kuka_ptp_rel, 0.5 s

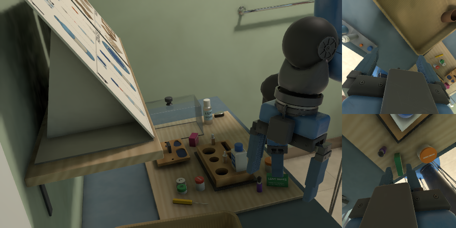R joints -16 -6 102 0 -96 64, 384 -129 866, 0 0 -100, -75 -66 0, 35. L joints -14 28 90 0 -106 26, 612 85 1054, 20 -5 -98, 20 -98 9, 94. Torso joints 796. Base. Camera 990 422 1412, -44 -80 -41, -84 53 -12

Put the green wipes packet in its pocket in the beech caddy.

R: PTP_REL {A1 -0.43, A2 0.29, A3 -5.17, A4 -0.66, A5 5.04, A6 0.42}
R: GRIP(0.0)
L: PTP_REL {A1 0.00, A2 -0.03, A3 0.07, A4 0.00, A5 -0.03, A6 0.00}
